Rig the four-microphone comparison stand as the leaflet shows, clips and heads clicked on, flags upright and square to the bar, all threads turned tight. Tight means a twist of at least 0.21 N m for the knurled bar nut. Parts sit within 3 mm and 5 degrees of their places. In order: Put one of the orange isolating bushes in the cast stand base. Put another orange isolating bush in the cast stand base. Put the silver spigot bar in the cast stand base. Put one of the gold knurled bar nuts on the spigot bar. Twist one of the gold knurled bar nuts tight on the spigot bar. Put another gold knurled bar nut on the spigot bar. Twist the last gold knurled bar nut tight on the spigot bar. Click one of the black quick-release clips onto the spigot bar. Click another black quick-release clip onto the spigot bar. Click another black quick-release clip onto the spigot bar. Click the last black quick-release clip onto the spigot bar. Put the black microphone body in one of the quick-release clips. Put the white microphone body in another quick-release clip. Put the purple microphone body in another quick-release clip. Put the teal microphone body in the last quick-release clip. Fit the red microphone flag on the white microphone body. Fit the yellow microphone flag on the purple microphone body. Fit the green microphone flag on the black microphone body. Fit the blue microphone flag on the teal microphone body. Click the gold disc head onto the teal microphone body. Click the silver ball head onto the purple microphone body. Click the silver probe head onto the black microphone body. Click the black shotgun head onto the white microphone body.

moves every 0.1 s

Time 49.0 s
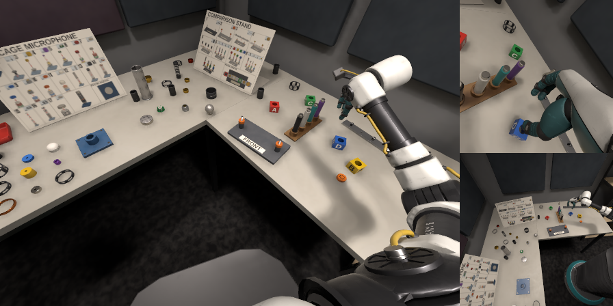C552 R604609385501600500538499593046t516517625i524578625m506578625r490540566l478539560e603587285 E482548

R562497501500518499500
R561498496500519499500
R561498490500519499500
R561499485500520500500
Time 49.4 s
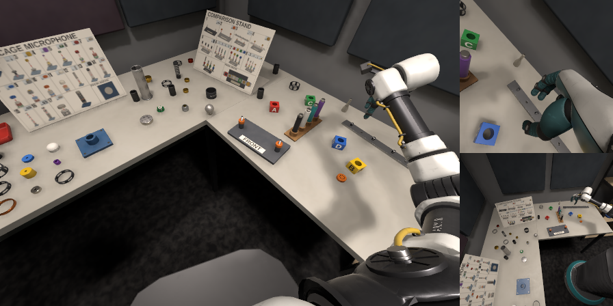C552 R628609384500600500559500581046t516517625i524578625m506578625r490540566l478539560e605583286 E482548

R560501482501520500500
R556510482501519500500
R552522483500518499500
R540536486500514499500
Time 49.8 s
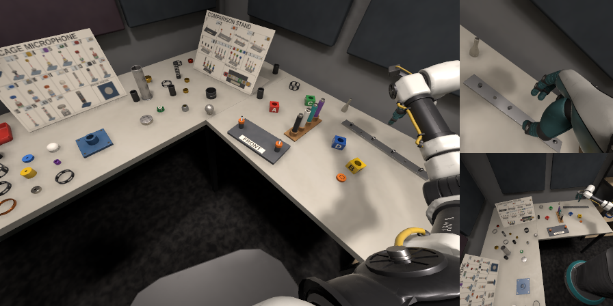C552 R651613378500600500577500563046t516517625i524578625m506578625r490540566l478539560e606579286 E482548

R527549490500509500500
R514550494500505499500
R504543497
R498528499
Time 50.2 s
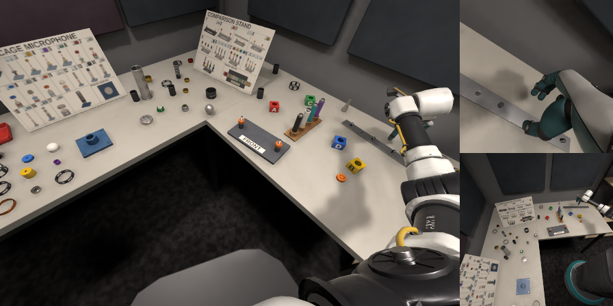C552 R659631376500600500583500556046t516517625i524578625m506578625r490540566l478539560e601586289 E482548

R497512498
hold
hold
hold
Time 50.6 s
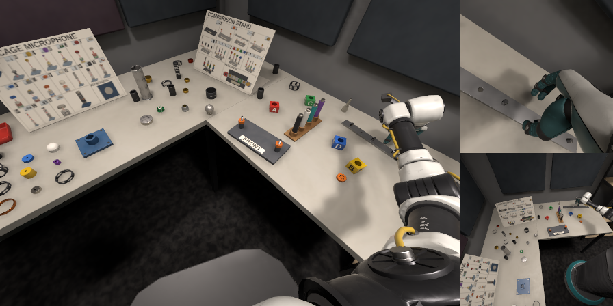C552 R658635376501600500583499556046t516517625i524578625m506578625r490540566l478539560e600588289 E482548

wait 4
R498497497
hold
hold
hold
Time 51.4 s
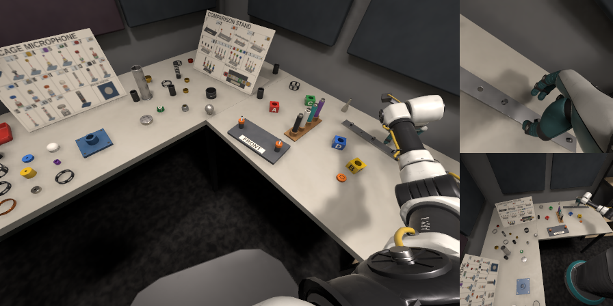C552 R658635375501600500583499556046t516517625i524578625m506578625r490540566l478539560e600588288 E482548

hold
Rt500497500i499504501m500495498
Rt499488501i496513501m499480487
Rt499478500i493519500m499472472
Rt500476499i494522498m500472458
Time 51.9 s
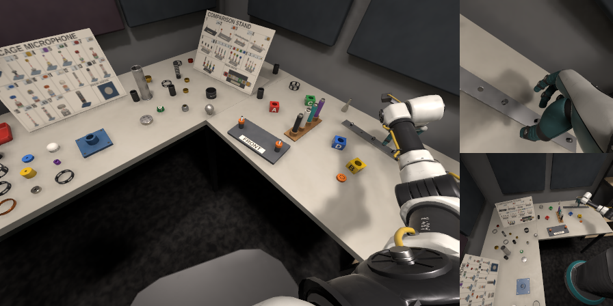C552 R658635375501600500583499556057t515501626i519594626m505553605r490540566l478539560e600588288 E482548

Rt501482497i495516497m501486464
Rt500491498m501495478
Rt500497499m500499492
Rm500499497
